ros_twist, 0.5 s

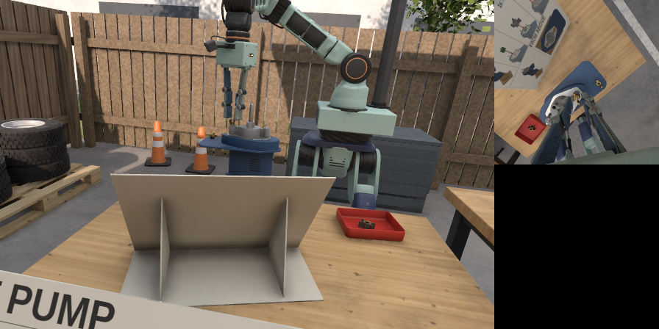R 418 -358 328, 1 -1 -100, -45 -89 0, 25. Base. Camera 1276 -177 479, -93 -14 -33, -17 98 7

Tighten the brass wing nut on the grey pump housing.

twist: {linear: {x: -0.001, y: -0.001, z: -0.023}, angular: {x: 0.00, y: 0.00, z: 0.18}}
gripper: {position: 0.025}
cmd_vel: {linear: {x: 0.000, y: 0.000}, angular: {z: 0.000}}
